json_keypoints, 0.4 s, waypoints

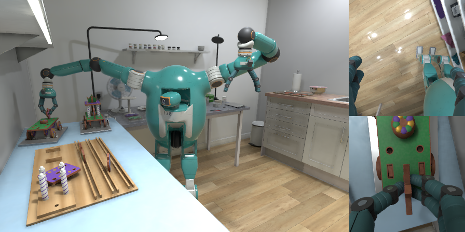R 73 -785 125, 25 3 -97, 29 -96 4, 4, tips 0 -10 145, 12 11 147, -12 11 147. L 316 314 299, 0 0 -100, 0 -100 0, 126, tips 0 75 145, 12 -74 147, -12 -74 147. Base. Camera 1284 19 414, -97 -2 -25, -2 100 0
{"right": {"points": [43.0, -788.8, 240.9, 69.2, -773.4, 124.2, 76.0, -796.0, 125.1], "thumb": [0.0, -9.9, 145.3], "index": [11.5, 10.9, 146.6], "middle": [-11.5, 10.8, 146.7]}, "left": {"points": [316.2, 313.7, 419.0, 316.5, 240.5, 299.1, 316.3, 386.6, 298.9], "thumb": [0.0, 75.1, 145.4], "index": [11.5, -74.0, 146.6], "middle": [-11.5, -74.0, 146.5]}, "base": [0.0, 0.0, 0.000]}

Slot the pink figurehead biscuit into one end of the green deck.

{"right": {"points": [43.3, -788.5, 237.0, 70.1, -774.9, 120.5, 75.8, -794.0, 121.2], "thumb": [0.0, -3.3, 141.9], "index": [11.5, 5.1, 144.8], "middle": [-11.5, 5.2, 144.0]}, "left": {"points": [316.4, 313.6, 419.0, 316.7, 240.3, 299.1, 316.5, 386.4, 298.9]}, "base": [0.1, 0.2, 0.000]}
